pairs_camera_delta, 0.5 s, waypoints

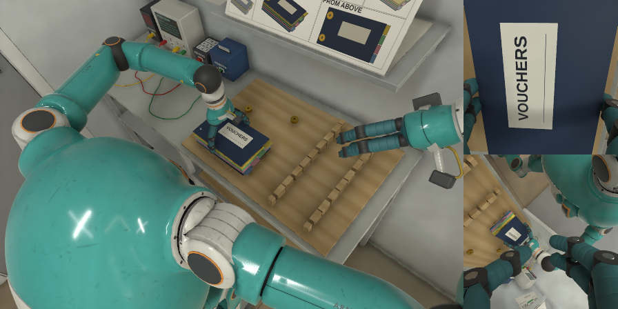R 201 -14 494, -65 19 74, -75 -1 -66, 19, tips 0 -19 145, 12 18 146, -12 18 147. L -11 -63 945, 22 55 80, -71 66 -26, 126, tips 0 71 146, 12 -74 145, -12 -73 146. Base. Camera 786, -16 -57 -81

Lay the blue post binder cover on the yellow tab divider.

R: grip=+1 thumb thumb_x=+0 thumb_y=-1 thumb_z=+0 index index_x=+0 index_y=+0 index_z=+0 middle middle_x=+0 middle_y=+0 middle_z=+0 | L: position x=-1 y=-3 z=-4 grip=-1 thumb thumb_x=+0 thumb_y=+9 thumb_z=-4 index index_x=+0 index_y=-9 index_z=-3 middle middle_x=+0 middle_y=-9 middle_z=-3
